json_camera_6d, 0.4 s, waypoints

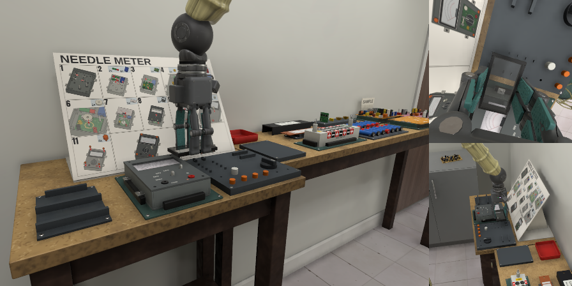R -50 -1 623, -2 97 26, 56 23 -80, 53. Camera 219, 2 -97 -26
{"arm": {"position": [-0.050, -0.001, 0.623], "rotation": [0.831, -0.133, 0.539, 0.555, 0.226, -0.800], "gripper": 0.053}}

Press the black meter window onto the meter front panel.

{"arm": {"position": [-0.108, 0.011, 0.573], "rotation": [0.839, -0.128, 0.529, 0.544, 0.228, -0.807], "gripper": 0.045}}
